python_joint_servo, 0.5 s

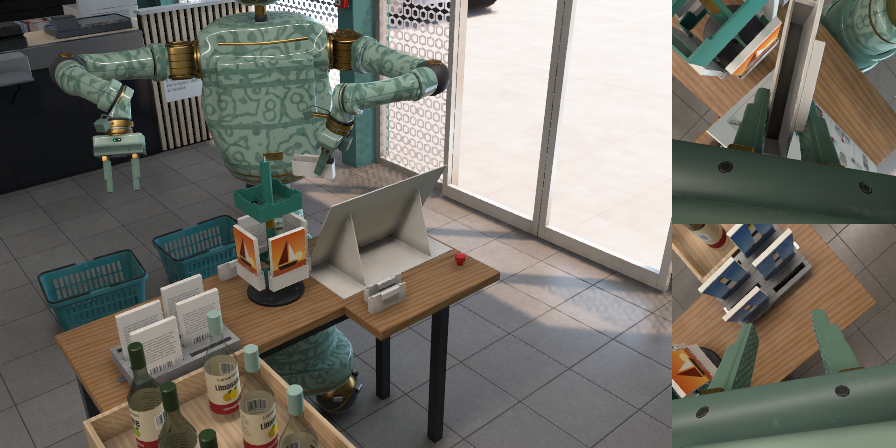R joints 105 68 -103 107 -127 77 21, 523 -363 1145, 47 0 -88, 1 -100 0, 49. L joints 84 45 -85 111 -105 92 -80, 385 119 1096, -19 -35 -92, -89 45 1, 26. Torso joints 440. Base. Camera 2026 -35 1772, -88 10 -46, 13 99 -3
right.servo_j([1.833, 1.185, -1.800, 1.874, -2.220, 1.344, 0.374])
right.gripper.move(0.049)
left.servo_j([1.473, 0.789, -1.487, 1.938, -1.824, 1.598, -1.404])
left.gripper.move(0.026)
torso.move(0.440)
base.move(0.000, 0.000, 0.000)

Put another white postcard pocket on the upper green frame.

right.servo_j([1.834, 1.185, -1.800, 1.875, -2.220, 1.345, 0.375])
left.servo_j([1.464, 0.545, -1.421, 1.742, -2.140, 1.487, -0.415])
left.gripper.move(0.022)
